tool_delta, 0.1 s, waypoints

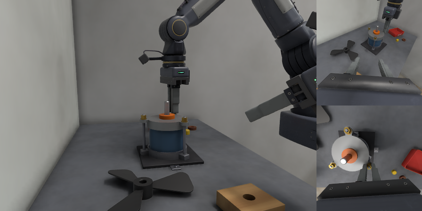R 44 114 674, 0 100 1, -30 -1 95, 13. L 187 78 420, -64 53 55, 65 0 76, 56. Base. Camera 235, 0 15 99, 100 1 0

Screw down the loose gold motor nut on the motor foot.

R500500500500500536487 L500500500 B500500500
